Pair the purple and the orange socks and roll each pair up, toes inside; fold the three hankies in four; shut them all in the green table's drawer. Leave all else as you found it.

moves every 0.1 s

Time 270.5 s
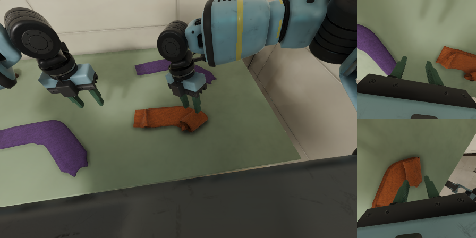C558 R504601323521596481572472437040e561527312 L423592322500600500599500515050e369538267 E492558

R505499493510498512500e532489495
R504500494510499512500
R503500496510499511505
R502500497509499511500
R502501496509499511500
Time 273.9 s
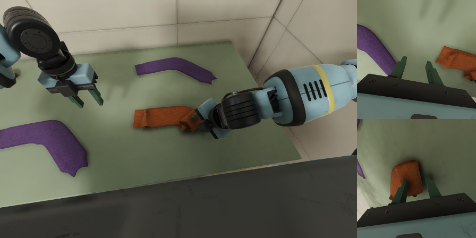C558 R510616317469588535558547434044e600542301 L423592322500600500599500515050e369537267 E492558

R499501500
R499501500500500500492
hold
R500501501
hold
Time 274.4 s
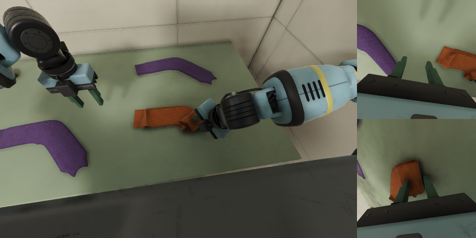C558 R510617318469588535558547434036e599542301 L423592322500600500599500515050e369537267 E492558

R499501500500500500493
R499502501
R499502502500500500492
R499502502
R498503501500500500493
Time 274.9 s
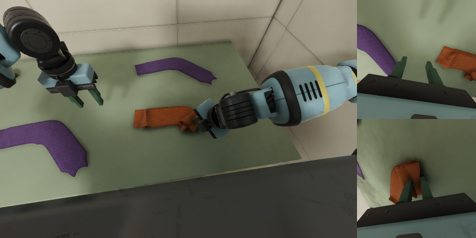C558 R509618318469588535558547434015e599543301 L423592322500600500599500515050e369537267 E492558

R498504502
R498503502500500500494
R498502502
R499501501500500500495
hold
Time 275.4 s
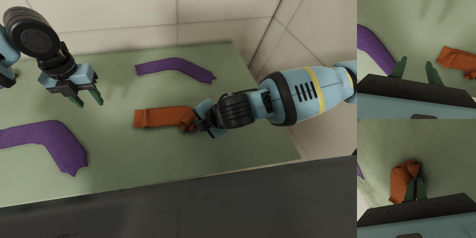C558 R508618319469588535558547434005e598544302 L423592322500600500599500515050e369537267 E492558

hold
R500501501
hold
hold
R500501500
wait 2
R500497501495499495500
R499493502490499491500
R498491503488499489500
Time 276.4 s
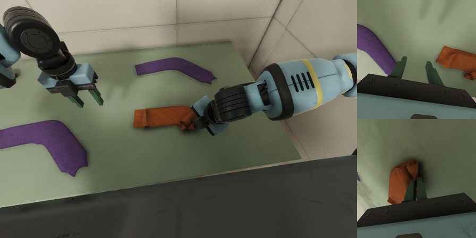C558 R508617319472591531561541432005e595540304 L423592322500600500599500515050e369537267 E492558

R497492502488498489500
R497492502488498489500
R497493502489498489500e475485509
R497493502490496489500
R496493503491493489500
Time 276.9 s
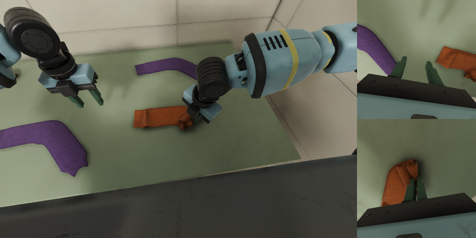C558 R507613321492599509570511429005e583533309 L423592322500600500599500515050e369537267 E492558

R495494503491492489500
R494493504491491489500
R494493504491491489500
R494494504491492489500
R494496504491491489500
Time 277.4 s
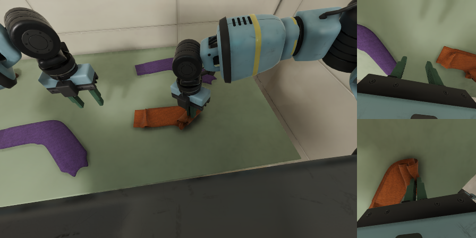C558 R504610323510599494579488440005e568531312 L423592322500600500599500515050e369537267 E492558

R493497503492491489500
R493498503493491489500
R493500504495490489500
R492501504496489488500
R491501504496490489500
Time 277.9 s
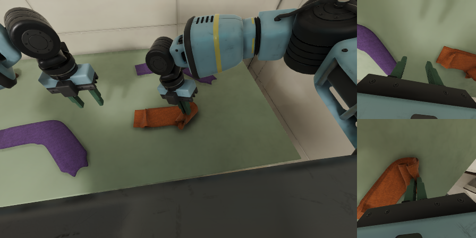C558 R500609325534593485584463460005e551533313 L423592322500600500599500515050e369537267 E492558

R491501504496490489500
R491501504496490489500
R491502503495489489500
R492502502496489489500
R492503502497490490500
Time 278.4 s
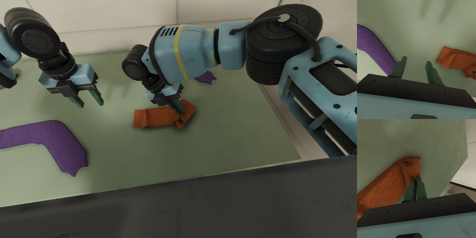C558 R495610327554583486580444479005e533537310 L423592322500600500599500515050e369537267 E492558

R492504502498491491500
R492506502499491492500
R492507502499491493500
R492508501499490493500
R493508501499491493500
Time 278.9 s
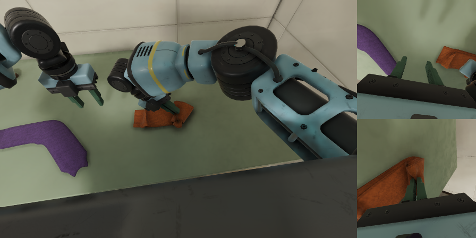C558 R491613328566574493574433493005e520543305 L423592322500600500599500515050e369537267 E492558

R496505500500494495500
R499502500500498498500
hold
hold
hold
hold
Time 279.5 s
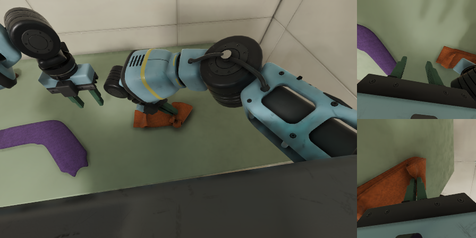C558 R490615328571571498571429498005e516545303 L423592322500600500599500515050e369537267 E492558

hold
R497499500500499501500 L489500496
R495498500500498503500 L478500493
R494498500500497503500 L474500492
R494499500500497503500 L477501492
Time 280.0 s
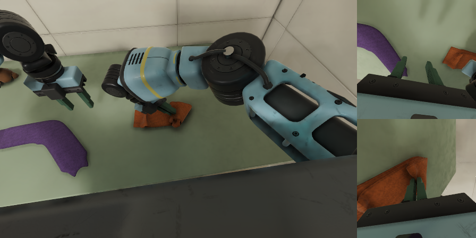C558 R488614328569573500573431499005e517544303 L416592320500600500599500515050e365538262 E492558

R495500500499497503500 L480501493
R495500500499498503500 L482500494
R495500500500498503500 L484499494
R494501500500497503500 L486500494
R494502499499497503500 L487500495
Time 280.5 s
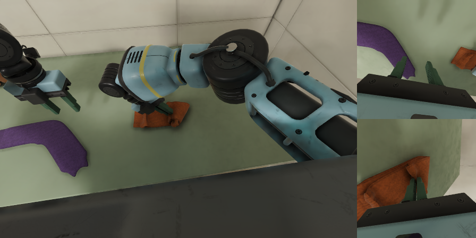C558 R485614328564577503577436504005e517543303 L405593316500600500599500515050e360538255 E492558

R495503499499498503500 L489500496
R495503500500498503500 L490500496
R496503500500498503500 L492500496
R497502499500498502500
L499500499
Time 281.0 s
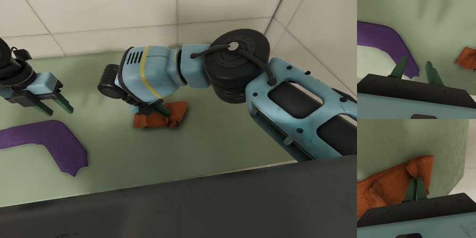C558 R483615328560580504579440506005e518543304 L402592314500600500599500515050e358539251 E492558

hold
hold
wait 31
R502500501500500500510
R505499501500500500506
Re507501503
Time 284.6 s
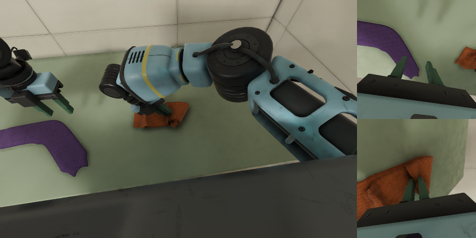C558 R484615328560580505579440506011e519542304 L402592314500600500599500515050e358539251 E492558

Re506506502
R500500499499500500511e505511502
R500499500e505509502 Le501496498
R501498501
R498493500
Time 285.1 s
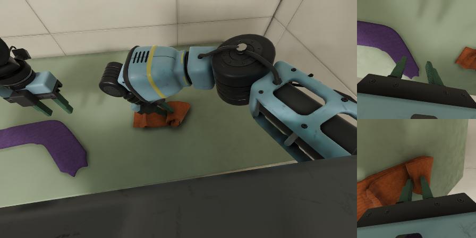C558 R484614328560580504580440506022e521545305 L402592314500600500599500515050e358537251 E492558

R493488499
R489485498
R488483499500500500504
R492483500501501504500
R496487499501503510506
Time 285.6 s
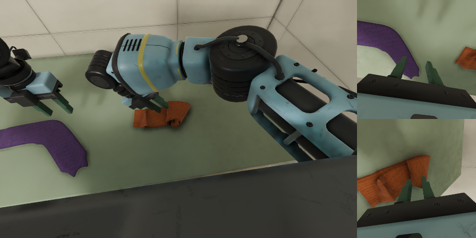C558 R479606328557582504582443505029e519541304 L402592314500600500599500515050e358537251 E492558

R500490499500504514500
R502491499500504515504
R504491499500504515500e534490512
R505492499500505515504e536490510
R505491499500505515500
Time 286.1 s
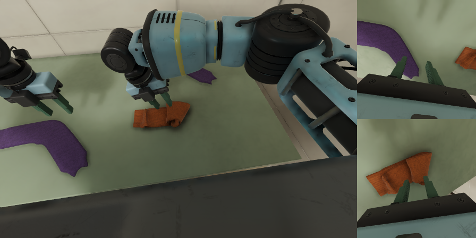C558 R481601327532595501595468497037e535536310 L402592314500600500599500515050e358537251 E492558

R506492499499505515503
R507492500499504515500
R508493502500504515500
R511493503500506512500
R515493504500508507500
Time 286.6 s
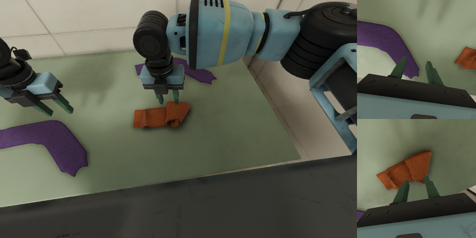C558 R485597328509600499599491489040e555536313 L402592314500600500599500515050e358537251 E492558

R519492505501509503500
R523492506501509502500
R529493507500509502500e530494497
R533494508500509502500
R536493510501509502500
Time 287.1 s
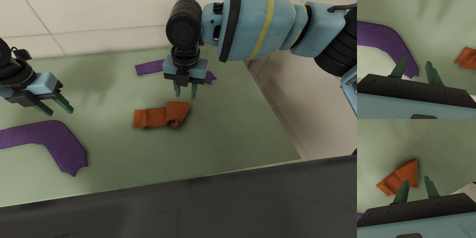C558 R500593332503600499596497471040e570534312 L402592314500600500599500515050e358537251 E492558

R539494511501510502500
R542494511500510502500
R543494511500509502500 L500500500
R533496509500506501500
R515498504500503501500e512498495
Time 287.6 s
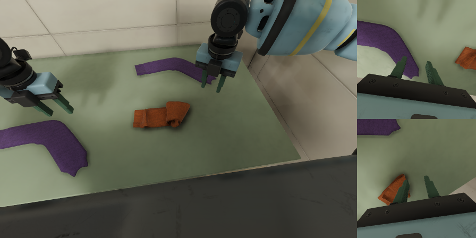C558 R519590337500600500590500457040e589535306 L401592314500600500599500515050e358538251 E492558

Re502496499
R499500500
hold
B500498500
B501492500
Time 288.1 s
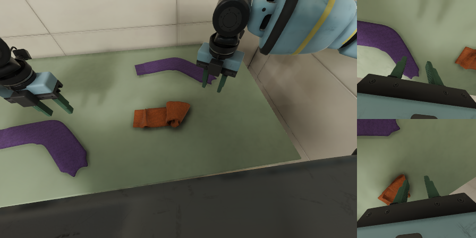C558 R520590337499600500590500457040e590533306 L402592314500600500599500515050e358537251 E492558

B501484500
B501476500
R503500501500500500500 B502471500
R502500500 B502469500
B502468500
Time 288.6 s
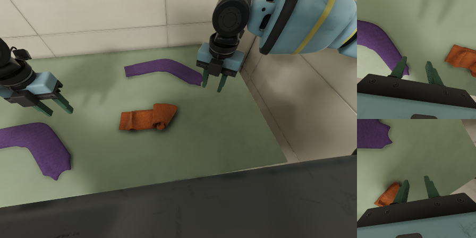C558 R520590337500600499590500457040e588533305 L402592314500600500599500515050e356537251 E492558

B502470500
B502474500
B501480500
B501487500
hold
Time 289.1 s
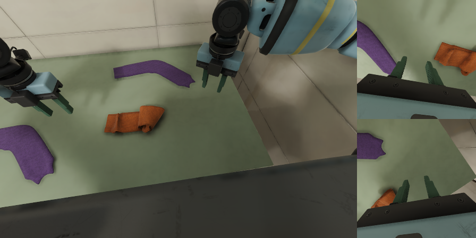C558 R520590337499600500590500457040e589533306 L401592314500600500599500515050e357537251 E492558

hold
hold
hold
hold
hold
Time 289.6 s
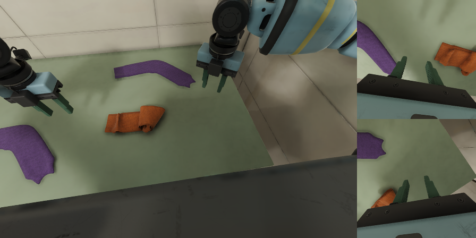C558 R520590337500600500590500457040e590533306 L402592314500600500599500515050e358537251 E492558

hold
L502500500
L517500502500502502500
L533500505500504503500
L541501507500504504500
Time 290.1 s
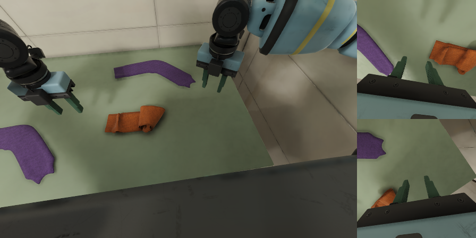C558 R520590337500600500590500457040e590533306 L409592315498600500599502512050e361537256 E492558

L540502506500504504500
L540502506500504504500e523497530
L539502506500504503500e525496529
L540502507499504503500e528497529
L539503507499505504500
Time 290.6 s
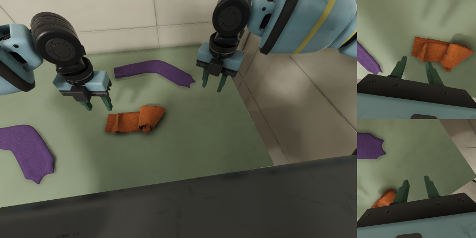C558 R520590337500600500590500457040e590533306 L430593319491600500599509505050e374536272 E492558

L539504506500505504500
L539505506500504504500
L538506507501505506500
L537509507501507509500
L537513507501508510500e546499523
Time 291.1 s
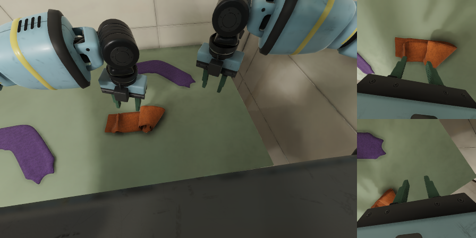C558 R520590337500600500590500457040e590533306 L452597323478598502597522493050e394537286 E492558

L537516507501508511500
L536518508502508511500
L533518507502507510500
L521512504501505506500
hold
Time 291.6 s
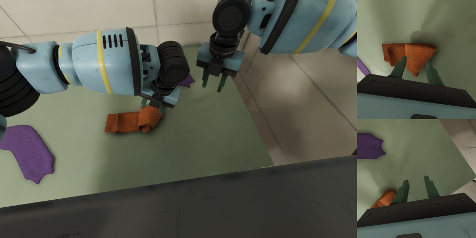C558 R520590337500600500590500457040e590533306 L468604326463593507591538483050e417539294 E492558

hold
L499500500
L501502501500500500506
L507511502500502500500
L511520503500503499500
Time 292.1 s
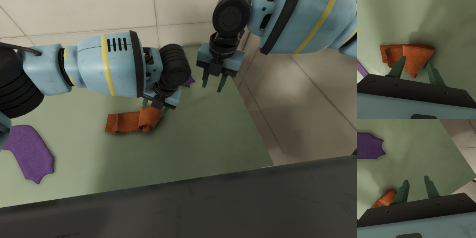C558 R520590337500600500590500457040e590533306 L470608327463593508591537481056e419541294 E492558

L508521503
L502517502500501500500
L497514501
L495510500
L496505501
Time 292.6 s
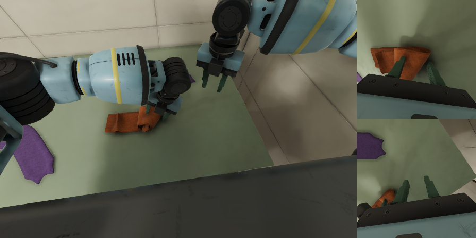C558 R520590337500600500590500457040e590533306 L470615327464593508591537480056e421546294 E492558

L499502500e500497500
hold
hold
hold
hold
L499501500
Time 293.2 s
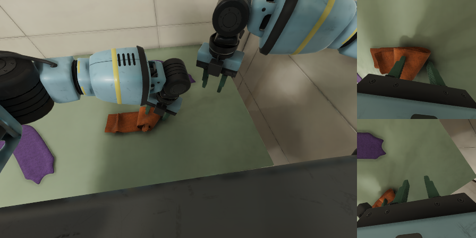C558 R520590337500600499590500457040e590533306 L469616328464593508591537480056e421545295 E492558

hold
L499501501500500500491
L500501501
L500501500
L500501500
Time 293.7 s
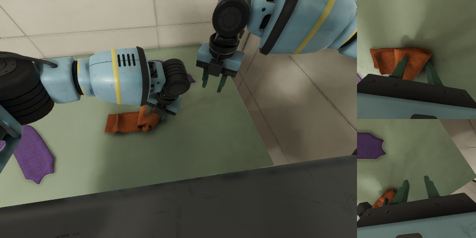C558 R520590337500600500590500457040e590533306 L469616328464593508591537480047e421546294 E492558

L499502500
hold
hold
L500502500
L500502500500500500490
L499502500
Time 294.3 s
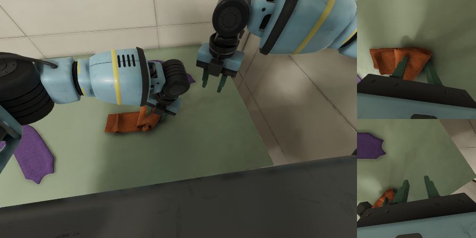C558 R520590337500600500590500457040e590533306 L469617328464593508591537480045e420546295 E492558

L499502500500500500490
L499502500
L499503500500500500490
hold
L500503500500500499490
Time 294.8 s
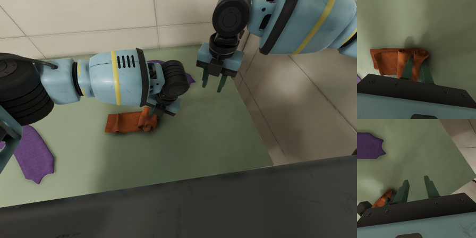C558 R520590337500600500590500457040e590533306 L468617328463593508590538480019e420546295 E492558

L500504500
L499504500499500500495
L499503500499500500495
L499502499
hold
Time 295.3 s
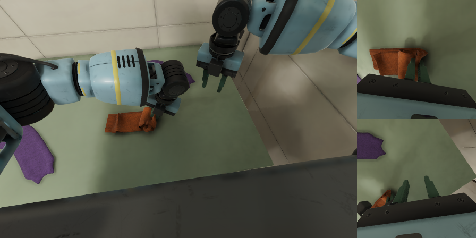C558 R520590337500600500590500457040e590533306 L468617328464593508590537480008e420546294 E492558

L500502500
L500502500
hold
hold
L498498500499499494500
L497495499498498489500
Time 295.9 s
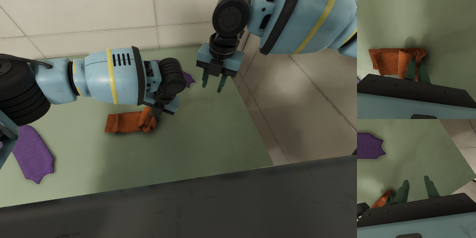C558 R520590337500600500590500457040e590533306 L468616328468595507592532480008e418546294 E492558

L495493499498497487500
L495493499497497487500
L495492500497498487500
L495492499498498486500
L493491499499496487500
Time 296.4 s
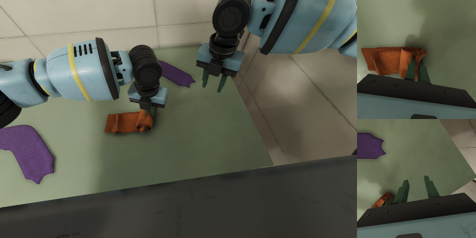C558 R520590337500600500590500457040e590533306 L465612327492600502598508484008e404547290 E492558

L492491499498495488500
L492491499498494488500
L491491499499494488500
L490491499499494488500e476500487
L490492499499494488500
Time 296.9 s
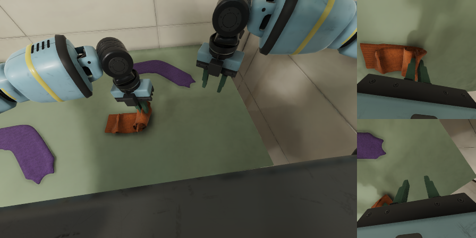C558 R520590337500600500590500457040e590533306 L460608327514599500599486495008e391549284 E492558

L490494499499494488500
L490497498499494488500
L490498497500494488500
L489499497501494489500
L489500497501493489500
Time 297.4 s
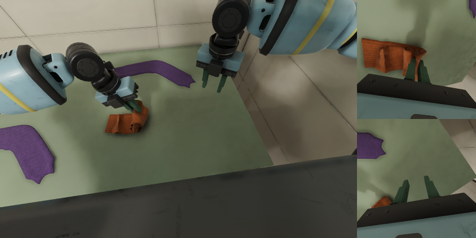C558 R520590337500600499590500457040e590533306 L455606326532595503594468504008e379552275 E492558

L489501497501493489500
L489502497501493489500
L488503497501493488500
L488503497501493488500
L488503498501493489500
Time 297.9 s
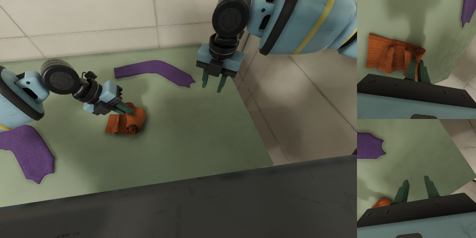C558 R520590337500600500590500457040e590533306 L449607324552585511583447516008e368557263 E492558

L489504497501494490500
L490506497502494492500
L490509497502494492500
L490510497502494492500
L489512497502495492500
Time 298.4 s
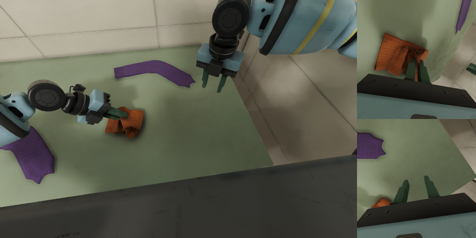C558 R520590337500600500590500457040e590533306 L443612322563575520572434522008e362561252 E492558

L490512497502495493500
L494508498
hold
L500500500
hold
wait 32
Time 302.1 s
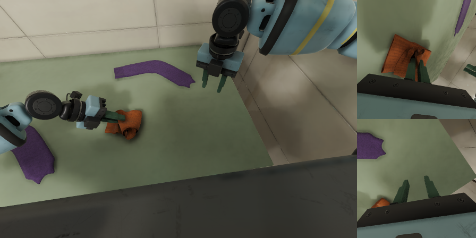C558 R520590337500600500590500457040e590533306 L441614322565572523568431524008e360563248 E492558

L502500501500500500503e500497503
L504499501500500500514
L503497501
L501496500
L496492498
